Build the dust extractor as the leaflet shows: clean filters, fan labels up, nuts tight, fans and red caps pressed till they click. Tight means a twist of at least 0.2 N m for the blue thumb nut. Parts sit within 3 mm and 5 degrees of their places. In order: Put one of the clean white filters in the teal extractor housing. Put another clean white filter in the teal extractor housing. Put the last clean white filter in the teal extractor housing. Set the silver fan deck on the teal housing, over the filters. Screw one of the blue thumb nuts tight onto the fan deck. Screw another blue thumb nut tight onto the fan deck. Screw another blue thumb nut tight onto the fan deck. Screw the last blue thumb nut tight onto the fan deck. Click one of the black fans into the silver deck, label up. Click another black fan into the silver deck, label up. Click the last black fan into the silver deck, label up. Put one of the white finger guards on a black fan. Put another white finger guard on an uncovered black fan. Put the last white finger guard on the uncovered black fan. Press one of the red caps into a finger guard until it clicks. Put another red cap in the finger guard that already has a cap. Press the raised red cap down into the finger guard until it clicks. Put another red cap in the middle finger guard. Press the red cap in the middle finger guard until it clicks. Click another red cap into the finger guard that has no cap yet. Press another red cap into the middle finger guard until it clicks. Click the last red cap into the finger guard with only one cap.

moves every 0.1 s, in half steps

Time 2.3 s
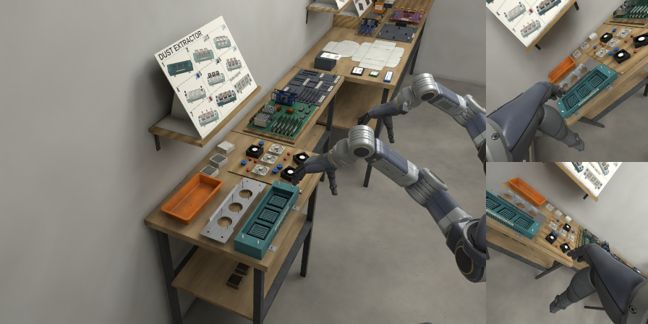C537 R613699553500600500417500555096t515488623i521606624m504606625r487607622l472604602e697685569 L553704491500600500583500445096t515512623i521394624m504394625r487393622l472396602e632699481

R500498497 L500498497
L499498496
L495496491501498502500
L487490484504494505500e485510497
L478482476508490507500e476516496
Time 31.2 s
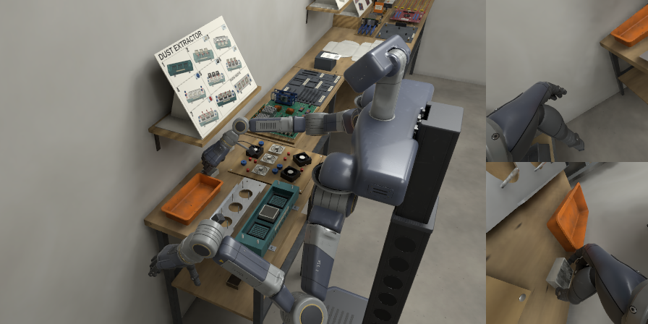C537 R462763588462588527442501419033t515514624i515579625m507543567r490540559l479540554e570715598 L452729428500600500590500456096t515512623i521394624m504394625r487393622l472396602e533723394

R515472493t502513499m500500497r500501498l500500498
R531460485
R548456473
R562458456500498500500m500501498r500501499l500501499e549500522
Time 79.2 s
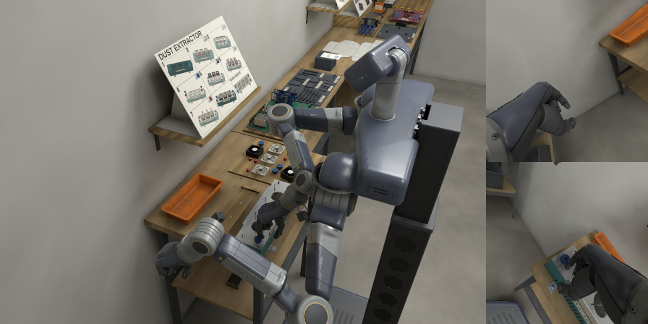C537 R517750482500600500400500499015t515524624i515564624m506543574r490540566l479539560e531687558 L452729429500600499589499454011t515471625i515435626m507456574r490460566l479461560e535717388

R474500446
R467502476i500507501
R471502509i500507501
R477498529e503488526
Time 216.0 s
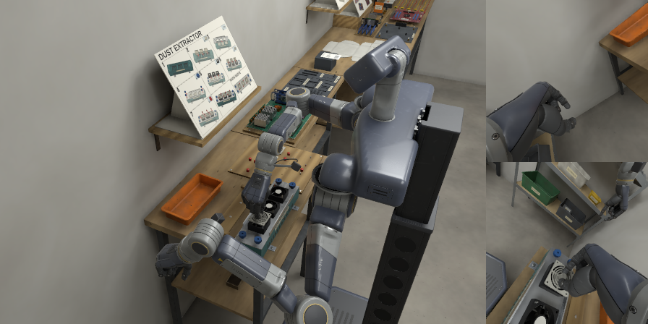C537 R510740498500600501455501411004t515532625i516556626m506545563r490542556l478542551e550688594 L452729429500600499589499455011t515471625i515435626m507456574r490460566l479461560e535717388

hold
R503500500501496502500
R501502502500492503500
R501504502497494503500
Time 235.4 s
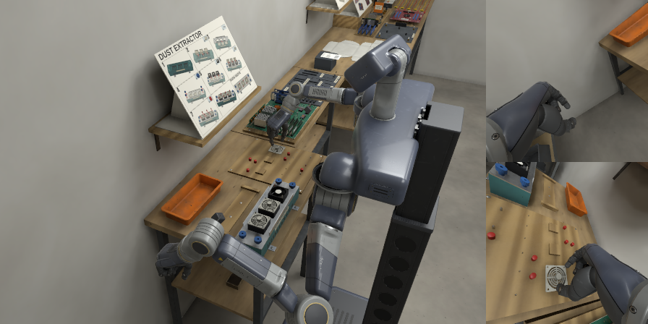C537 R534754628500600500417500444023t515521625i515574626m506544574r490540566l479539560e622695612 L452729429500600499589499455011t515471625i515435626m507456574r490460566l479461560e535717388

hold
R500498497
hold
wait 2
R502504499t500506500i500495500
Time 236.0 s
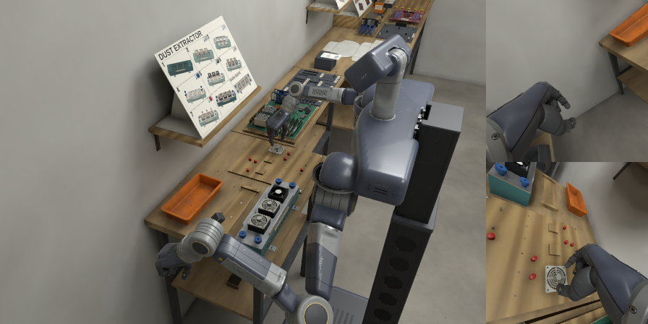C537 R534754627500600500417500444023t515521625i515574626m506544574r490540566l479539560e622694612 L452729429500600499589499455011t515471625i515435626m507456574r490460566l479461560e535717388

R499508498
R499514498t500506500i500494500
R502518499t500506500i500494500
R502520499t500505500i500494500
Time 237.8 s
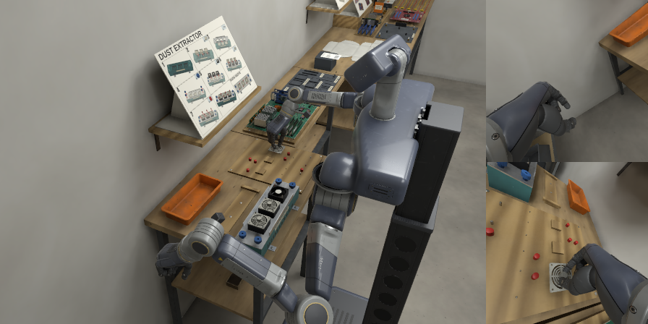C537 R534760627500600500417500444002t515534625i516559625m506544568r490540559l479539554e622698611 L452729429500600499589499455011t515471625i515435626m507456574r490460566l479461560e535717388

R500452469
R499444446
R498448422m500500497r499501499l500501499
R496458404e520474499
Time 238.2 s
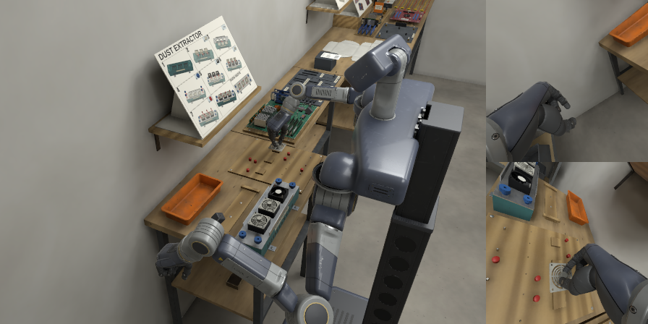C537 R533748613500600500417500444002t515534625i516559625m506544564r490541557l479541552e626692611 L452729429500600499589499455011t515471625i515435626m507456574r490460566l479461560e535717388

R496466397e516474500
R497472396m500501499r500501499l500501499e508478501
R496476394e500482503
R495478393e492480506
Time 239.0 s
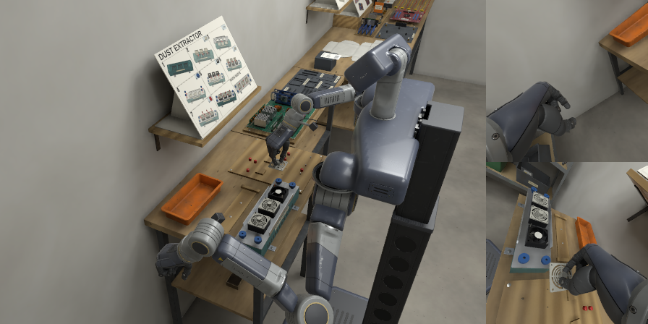C537 R530738566500600500417500444003t515535625i516559625m507545563r490543556l478542551e622681614 L452729429500600499589499455011t515471625i515435626m507456574r490460566l479461560e535717388

R496486392
R496490394
R497498402
R498506413
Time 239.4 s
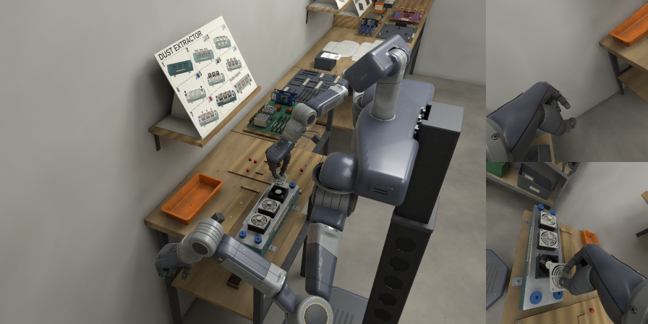C537 R529737546500600500417500444003t515535625i516559625m507545563r490543556l478542551e605678617 L452729429500600499589499455011t515471625i515435626m507456574r490460566l479461560e535717388

R497516437
R499520462e455516496
R502514483
hold
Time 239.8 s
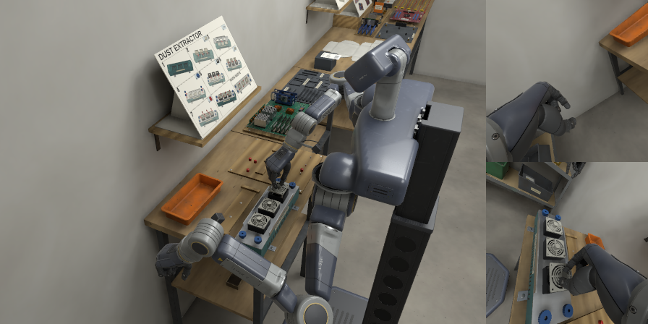C537 R528740536500600500417500444003t515535625i516559625m507545563r490543556l478542551e594681616 L452729429500600499589499455011t515471625i515435626m507456574r490460566l479461560e535717388

hold
hold
hold
Rt502514495i502487496
hold
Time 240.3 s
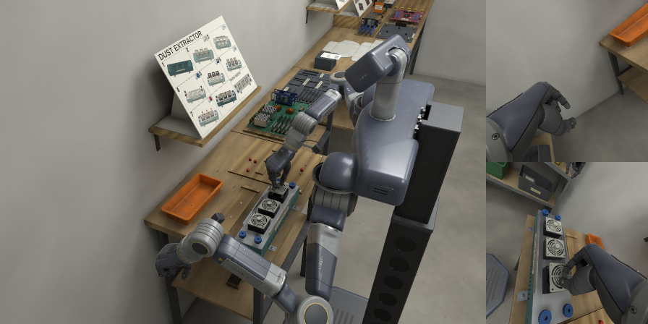C537 R528740536500600500417500445002t515535624i516559626m507545563r490543556l478542551e594682616 L452729429500600499589499455011t515471625i515435626m507456574r490460566l479461560e535717388

R504500502
hold
hold
hold
R501500502497498497500
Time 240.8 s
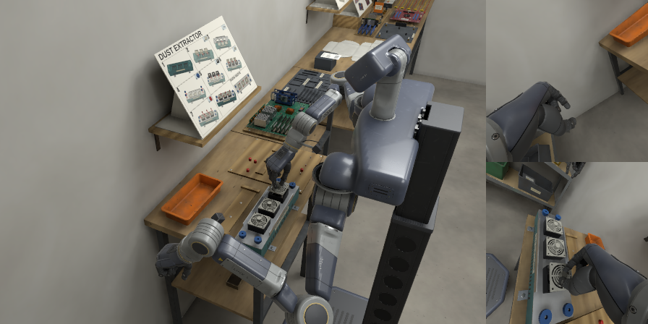C537 R529740537500600500417500445002t515535624i516560626m507545563r490543556l478542551e595682616 L452729429500600499589499455011t515471625i515435626m507456574r490460566l479461560e535717388

R503502503493496495500
R503504503492496496500
R501508502
R503508500
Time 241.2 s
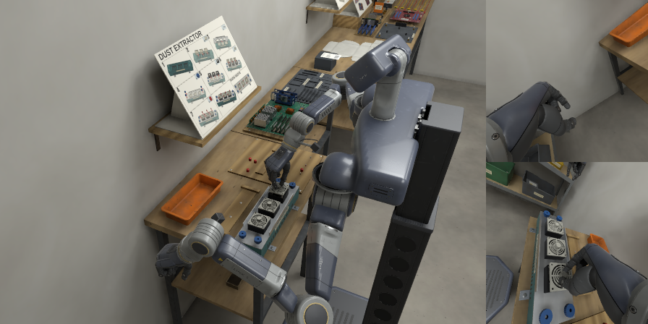C537 R529741537503600495418499443002t515535624i516560626m507545563r490543556l478542551e596682616 L452729429500600499589499455011t515471625i515435626m507456574r490460566l479461560e535717388

R503508500
R503508500
R503508500
R503508500
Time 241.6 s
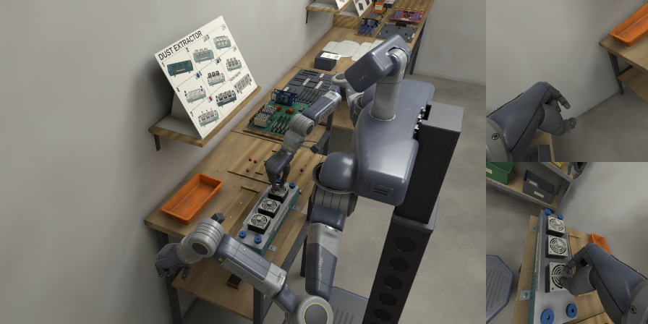C537 R529743537503600495418500442002t515535624i516560626m507545563r490543556l478542551e597683616 L452729429500600499589499455011t515471625i515435626m507456574r490460566l479461560e535717388

R503508500
R503506500
hold
hold
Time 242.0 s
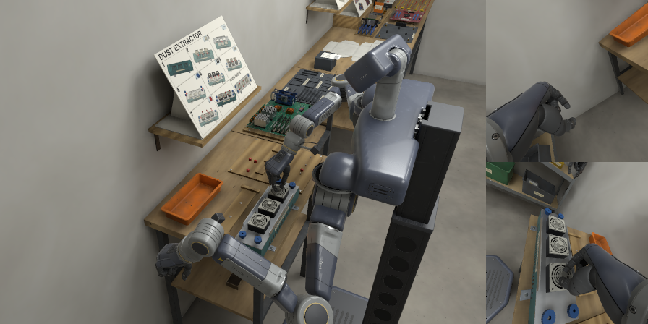C537 R529744537502600495418499443003t516535624i516560626m507545563r490543556l478542551e597684616 L452729429500600499589499455011t515471625i515435626m507456574r490460566l479461560e535717388

Rt501507498i501493498
Rt501500500i500499500
R501500502t500498500i500502500
R501496502t500497500i500503500
R501486504t500497500i500504500
R496476511t500493500i499508500m500500502r500499502l500499501
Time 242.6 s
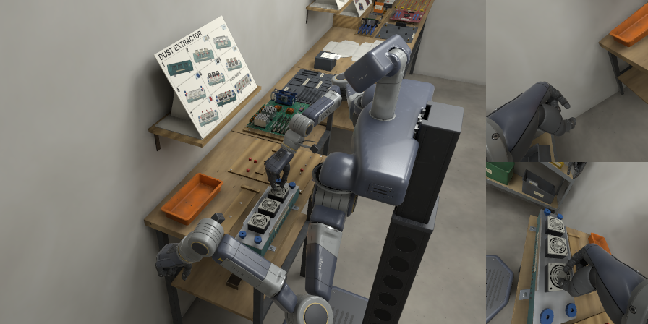C537 R528742538503600495418499443008t516531624i516563626m507545563r490543556l478542551e597683616 L452729429500600499589499455011t515471625i515435626m507456574r490460566l479461560e535717388

R486480530500504500500t499490500i499510500m500498506r500496504l501497503
R475490552502510499500m500499504r500499505l501498505e518480503
R466504569503512500500i500503500m500499507r500499503l500499503e524488504
R463518580501512502500m500500505r500501504l500500502e523504499
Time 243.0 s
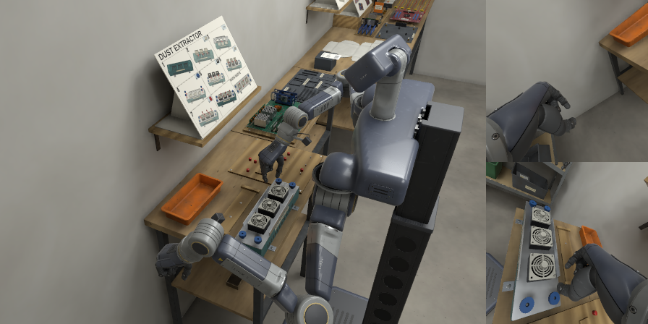C537 R523741548503600496415500447021t515522624i515572626m507544568r490541561l479539555e601680617 L452729429500600499589499455011t515471625i515435626m507456574r490460566l479461560e535717388

R459526583501512502500m500500505r500500503l500500502e518510500
R459528583504514502500r500501503
R461528582504514502500m500500502r500500502
R461526582503514500500r500500502l500500502
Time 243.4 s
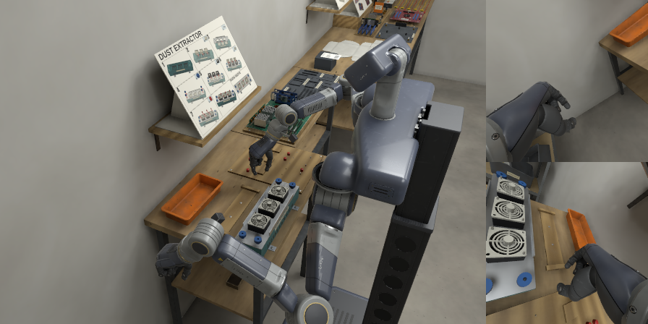C537 R514747566502600498410500456021t515522624i515572626m507544573r490542564l478539557e603683617 L452729429500600499589499455011t515471625i515435626m507456574r490460566l479461560e535717388

R459522583501514502500
R459520583503512503500r500499501e490516498
R463522575504512502500l501500501e486512499
R470522561504510502500r500499501e482516497
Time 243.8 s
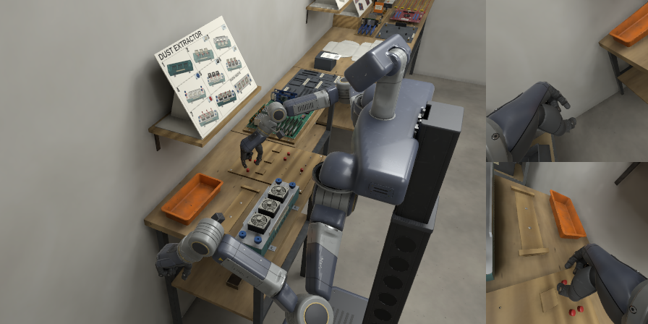C537 R504753586501600499406501466021t515522624i515572626m507544574r490541566l479539559e601687616 L452729429500600499589499455011t515471625i515435626m507456574r490460566l479461560e535717388

R479522543501506502500e487516497
R489522527501504502500
R497514513
hold
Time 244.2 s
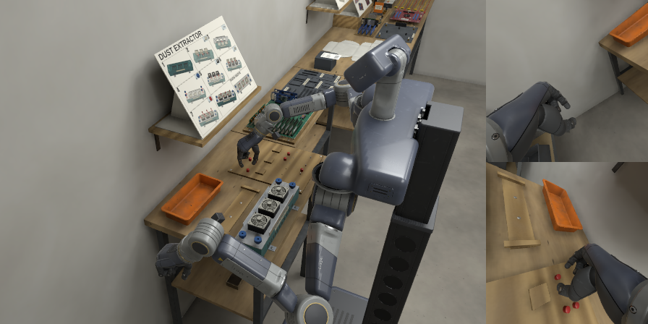C537 R501757591500600500405500468021t515522624i515572626m507544574r490540566l479539559e600690616 L452729429500600499589499455011t515471625i515435626m507456574r490460566l479461560e535717388

hold
hold
hold
R502498499
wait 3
R502502499t500505500i500493499
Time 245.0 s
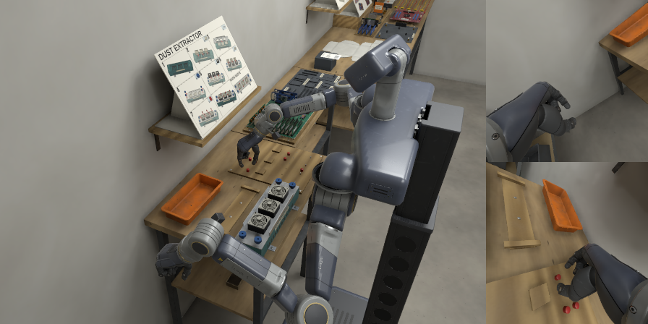C537 R501757591500600500405500468021t515522624i515572626m507544574r490540566l479539559e600690616 L452729429500600499589499455011t515471625i515435626m507456574r490460566l479461560e535717388

R502506499
R502514499t500505500i500493500
R503518500t500505500i500495500
R503520500t500504500i500495500
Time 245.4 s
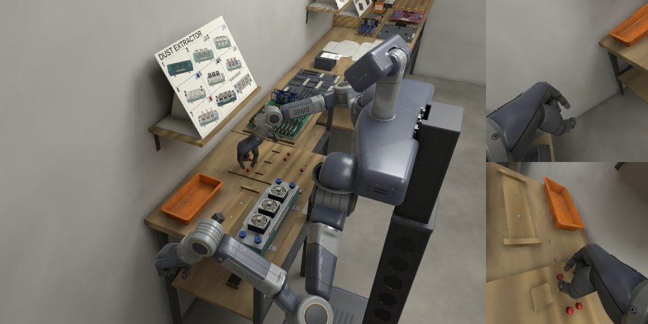C537 R501760591500600500405500468010t515528624i515563626m507544574r490540566l479539559e600691615 L452729429500600499589499455011t515471625i515435626m507456574r490460566l479461560e535717388

R503518500t500504500i501494500
R502514499t500504500i501495500
R503510500t500505500i501495500
Rt500505500i500494500
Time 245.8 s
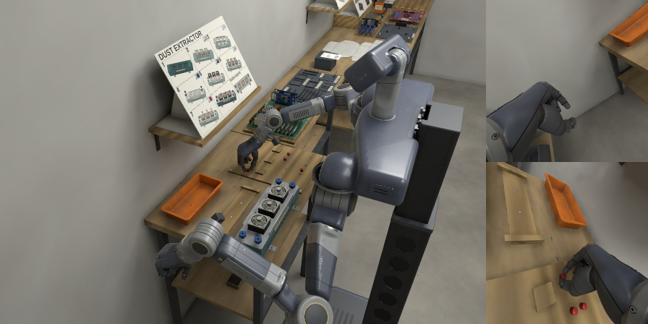C537 R501763591500600500405500468004t515532625i516558626m507544574r490540566l479539559e599694615 L452729429500600499589499455011t515471625i515435626m507456574r490460566l479461560e535717388

Rt500501499i500498499
Rt501505498i501494497m500500499r500500499
R500500500t501510497i502490496m500500497r500500497l500500498
Rt501513496i502489496
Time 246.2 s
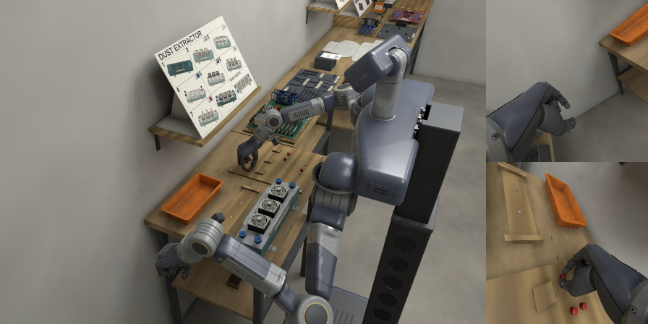C537 R501763591500600500405500468002t515533624i516556625m507544572r490540564l479539558e599694615 L452729429500600499589499455011t515471625i515435626m507456574r490460566l479461560e535717388

Rm500500497r500500497l501500497
Rm500500497r500500497
Ri502489496m500500497r500500497l501501498
R502496499m500500497r500500497l500500498
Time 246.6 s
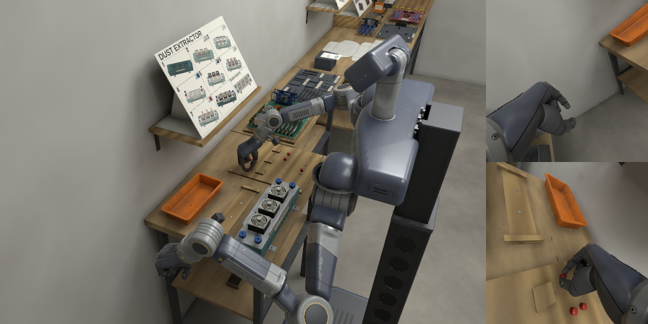C537 R501763591500600500405500468001t515534624i516556625m507544569r490540561l479539556e599694615 L452729429500600499589499455011t515471625i515435626m507456574r490460566l479461560e535717388

R502484496
R502470490t502511497m500500497r500500497l500500498
R505454475e498464507
R507442458m500500497l500501498
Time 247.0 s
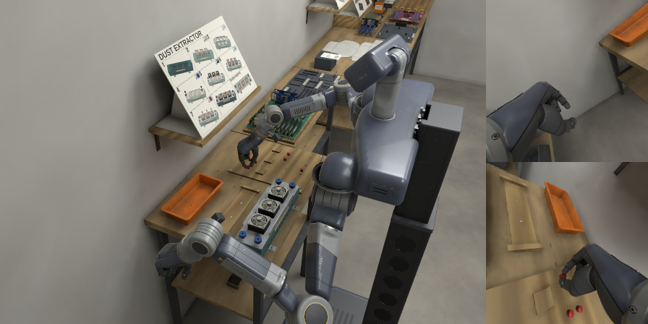C537 R501757588500600500405500469001t515534624i517556625m507544566r491540558l479540553e599689616 L452729429500600499589499455011t515471625i515435626m507456574r490460566l479461560e535717388

R506442435m500500497r499501498
R507450417
R508458406e466466500
R508466403i501489496m500501499r500502499l500501499e455472496
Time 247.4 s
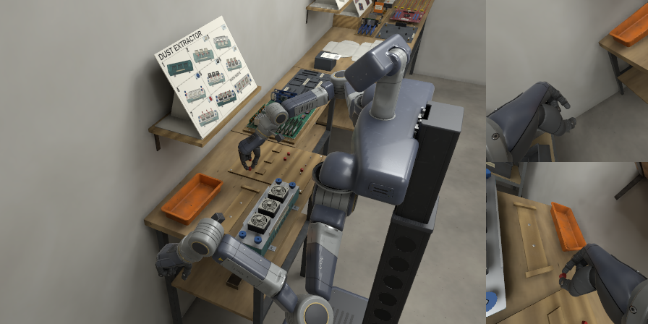C537 R502746571500600500405500468001t515534624i517556625m507544563r490541557l479540552e595681616 L452729429500600499589499455011t515471625i515435626m507456574r490460566l479461560e535717388

R508474400e451486494
R508478400e440492487
R510480399e436496485
R510480399e427498477
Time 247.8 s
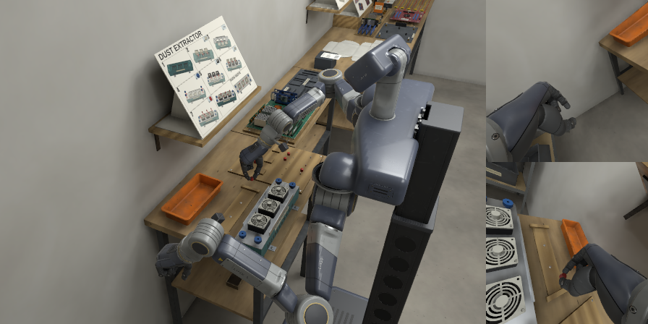C537 R504741549500600500405500468002t515534624i516556625m507545562r490542556l478541551e582679614 L452729429500600499589499455011t515471625i515435626m507456574r490460566l479461560e535717388

R508482400
R510484399
R508486397
R508488400e412502443
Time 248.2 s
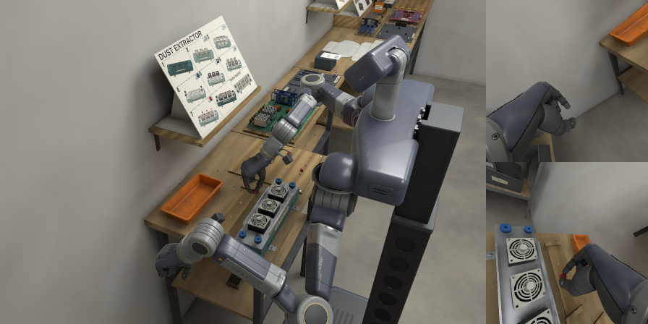C537 R505737523500600500405500468002t515534624i516556625m507545562r490542556l478541551e564680606 L452729429500600499589499455011t515471625i515435626m507456574r490460566l479461560e535717388

R509496407e419500440
R509506420e434506445
R507516445
R504520468
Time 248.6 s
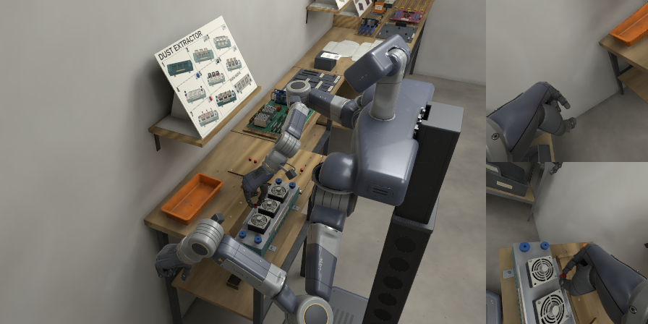C537 R506739508500600500405500469002t515534624i516556625m507545562r490542556l478541551e550681594 L452729428500600499589499455011t515471625i515435626m507456574r490460566l479461560e535717388

R504514486
hold
hold
hold
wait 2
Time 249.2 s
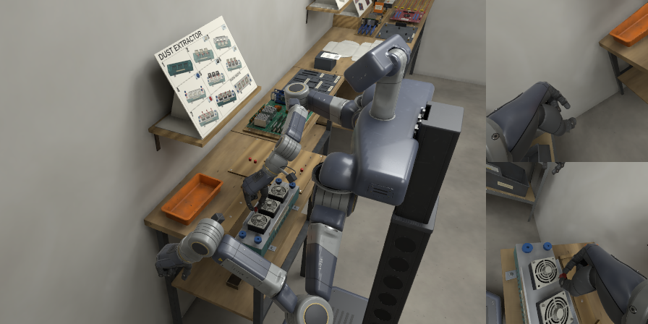C537 R507741507500600500405500468002t515534624i516556625m507545562r490542556l478541551e548683593 L452729429500600499589499455011t515471625i515435626m507456574r490460566l479461560e535717388

R501502502500498500500
R503504503
R504506502
R503506500
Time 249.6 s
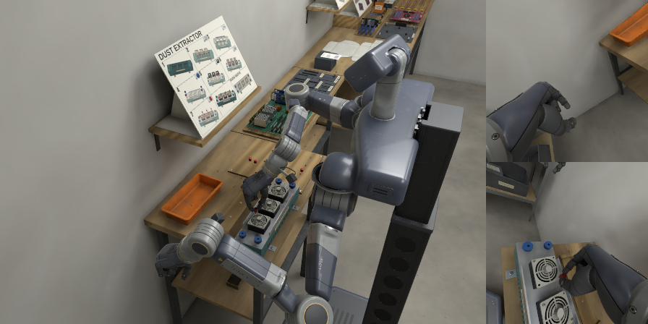C537 R507742507500600500405500468002t515534624i516556625m507545562r490542556l478541551e548683593 L452729429500600499589499455011t515471625i515435626m507456574r490460566l479461560e535717388

R503506500
R503508500
R503508500
R503506500
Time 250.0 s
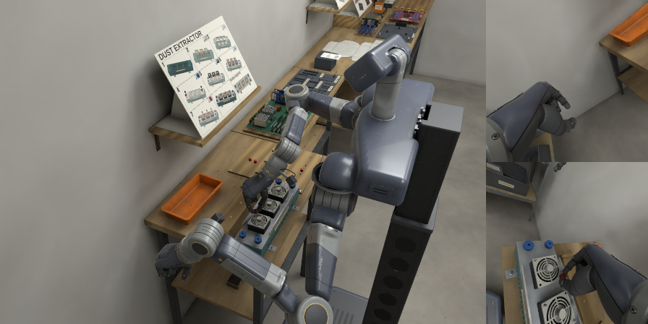C537 R507744507500600500405500468002t515534624i516556625m507545562r490542556l478541551e549684593 L452729429500600499589499455011t515471625i515435626m507456574r490460566l479461560e535717388

R503504500
hold
hold
Rt501509497i501492497
Rt500503499i500497499
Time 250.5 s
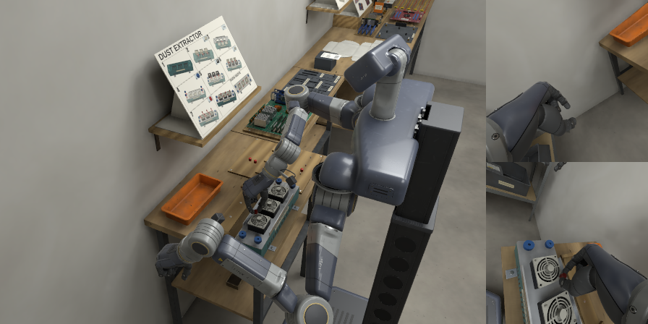C537 R507744507500600500405500468002t515534624i516556625m507545562r490542556l478541551e549685593 L452729429500600499589499455011t515471625i515435626m507456574r490460566l479461560e535717388

Rt500499500i500501500
R501498502t500498500i500502500
R501490502t500497500i500503500
R498480501t500496500i499504500
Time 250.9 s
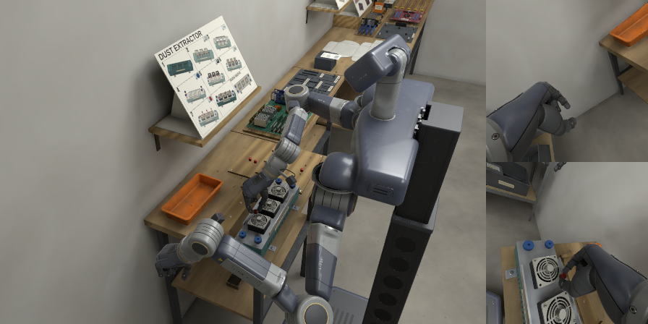C537 R506744507500600500405500468005t515531624i516558625m507545562r490542556l478541551e549684593 L452729429500600499589499455011t515471625i515435626m507456574r490460566l479461560e535717388

R486480496t500496500i499507500m500499505r500500503l500500503
R475488492t500498500m500499504r500499504l500499503
R482502494m499499508r500498507l501498506
R496512498m499500505r500499504
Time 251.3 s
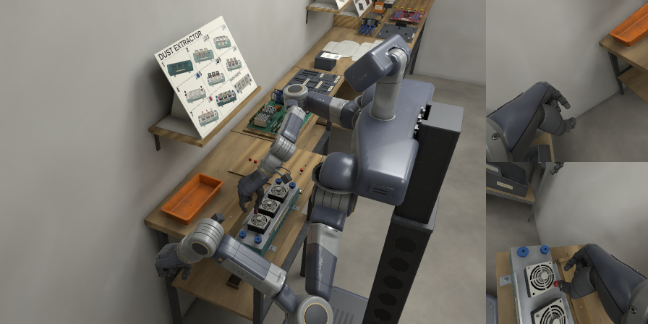C537 R502741506500600500405501468012t515528624i515565625m507544567r490541560l478540555e547683591 L452729429500600499589499455011t515471625i515435626m507456574r490460566l479461560e535717388

R503516500m500500503r500500503l500500503e500506500
R504520502t501501500m500500502r500500502l500500502e500506500
R503520503m500500502r500500502l500500502
R501518504m500500502r500500502
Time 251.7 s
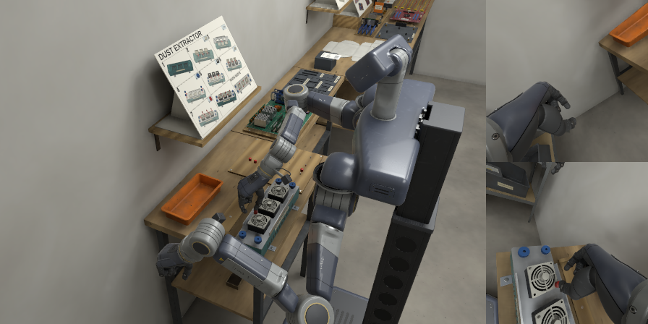C537 R503741505500600500405500467012t513528624i515566625m506543571r490541564l478539559e547683591 L452729429500600499589500455011t515471625i515435626m507456574r490460566l479461560e535717388

R500506503t503501501m500500502r500500502
R503494503t503501501m500500502r500499501
R504492502
Rt501500500
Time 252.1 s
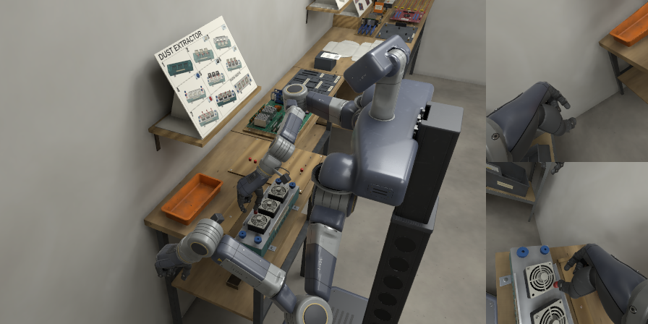C537 R502741506501600500405501468011t516528625i515566625m506543573r490540566l479539559e547683591 L452729429501600499589499454011t515471625i515435626m507456574r490460566l479461560e535717388

Rt499500500
hold
R503498500
hold
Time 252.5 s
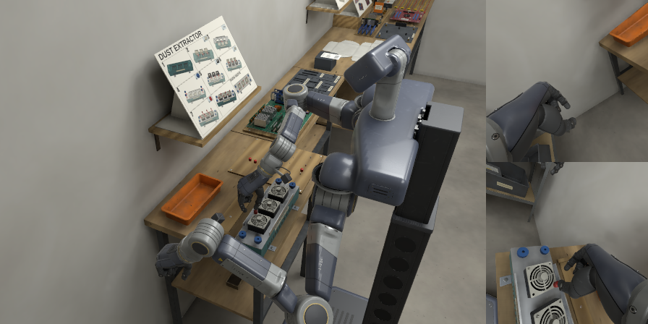C537 R502740506500600500405500468011t515528625i515566625m506543574r490540566l479539559e547683591 L452729429500600499589499455011t515471625i515435626m507456574r490460566l479461560e535717388

R502492506t500494500i500506500
R503484516
R505480535
R506482557e544482547
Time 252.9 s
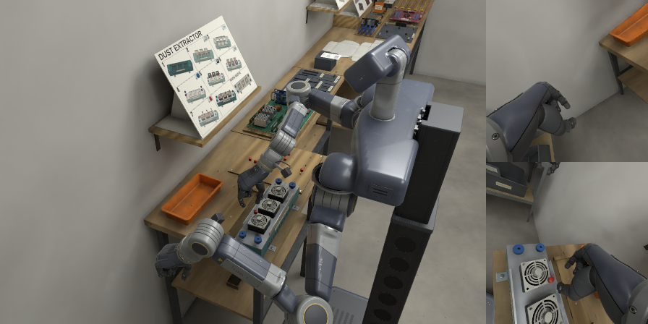C537 R503738509500600500405500468020t515523625i515571625m506543574r490540566l479539559e550681594 L452729429500600499589499455011t515471625i515435626m507456574r490460566l479461560e535717388

R508490579t500499500e563484557
R508502595e578494560
R509510602e588496560
R509516602e592502551
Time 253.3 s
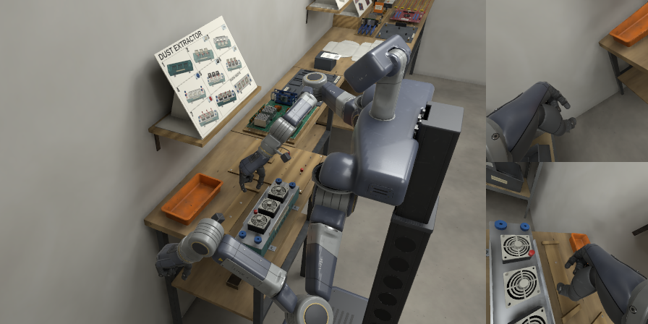C537 R504738532500600500405500468021t515522625i515572625m506543574r490540566l479539559e566679607 L452729429500600499589499454011t515471625i515435626m507456574r490460566l479461560e535717388

R509520599e590502543
R509522599e584496532
R509522602e579500523
R509520602e574498517
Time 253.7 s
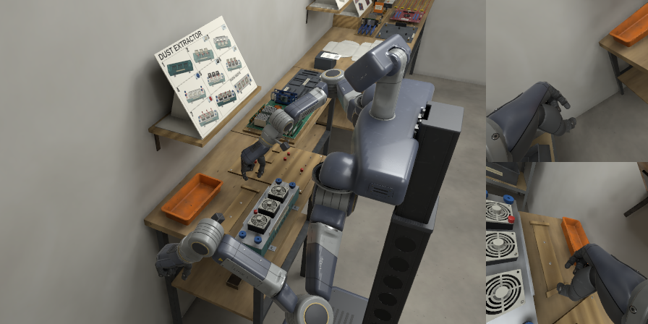C537 R505743554500600500405500468021t515522625i515572625m506543574r490540566l479539559e585679615 L452729429500600499589499455011t515471625i515435626m507456574r490460566l479461560e535717388

R509522599e567502512
R508520600e562500509
R508520600
R509522602500500500500
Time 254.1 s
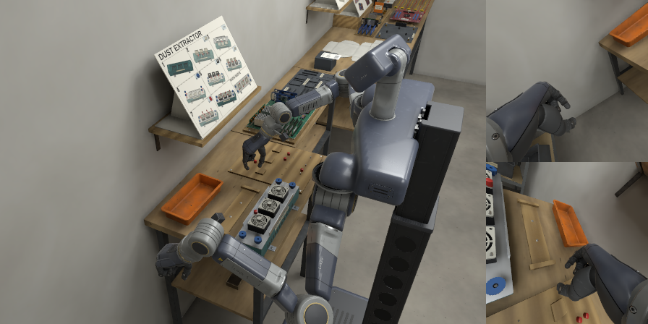C537 R507747573500600500405500468021t515522625i515572625m506543574r490540566l479539559e600680617 L452729429500600499589499454011t515471625i515435626m507456574r490460566l479461560e535717388

R510522600
R509520599e534524498
R507520593e523524497
R506522586e515528496
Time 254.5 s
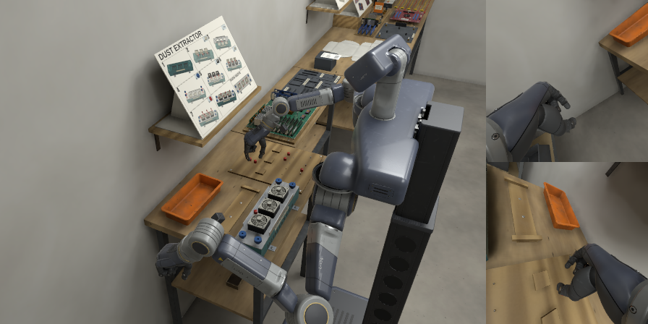C537 R508752595500600500405500468021t515522625i515572625m506543574r490540566l479539559e608686616 L452729429500600499589499455011t515471625i515435626m507456574r490460566l479461560e535717388

R506524567
R506524545
R503516523
R502506509
